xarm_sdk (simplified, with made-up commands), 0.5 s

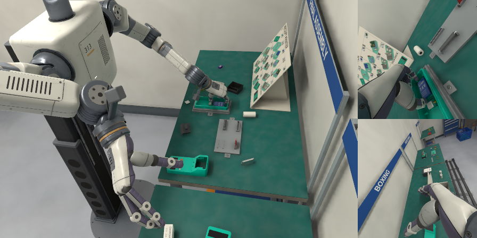R 490 -462 503, 83 4 -56, -11 -97 -23, 96, tips 15 -12 123, 21 106 124, 4 106 125, -13 107 122, -28 104 102. L 486 374 39, 1 35 -94, -100 1 -1, 34, tips 15 -12 124, 16 -78 125, 6 -44 67, -10 -42 60, -22 -40 54. Camera 618 -739 961, -23 70 -68, 97 22 -9
right.set_servo_cartesian([490.3, -461.7, 502.7, -157.8, -52.7, -24.5])
right.set_gripper_position(850)
right.move_thumb(14.9, -12.0, 123.1)
right.move_index(21.1, 105.7, 124.2)
right.move_middle(3.9, 106.3, 125.3)
right.move_ring(-12.5, 106.7, 121.6)
right.move_little(-28.1, 104.4, 102.2)
left.set_servo_cartesian([485.8, 374.1, 38.6, -179.7, 20.5, -90.6])
left.set_gripper_position(305)
left.move_thumb(14.6, -11.6, 124.3)
left.move_index(15.8, -78.4, 125.4)
left.move_middle(6.5, -43.9, 66.8)
left.move_ring(-9.6, -41.7, 59.9)
left.move_little(-22.2, -40.1, 54.3)

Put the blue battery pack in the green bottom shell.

right.set_servo_cartesian([490.5, -461.5, 502.6, -157.8, -52.7, -24.5])
left.set_servo_cartesian([486.0, 374.0, 41.4, -179.7, 20.5, -90.6])
left.set_gripper_position(385)
left.move_thumb(15.6, -4.6, 124.3)
left.move_index(15.8, -82.4, 125.4)
left.move_middle(6.5, -43.9, 67.3)
left.move_ring(-9.6, -41.8, 60.4)
left.move_little(-21.8, -40.5, 54.8)
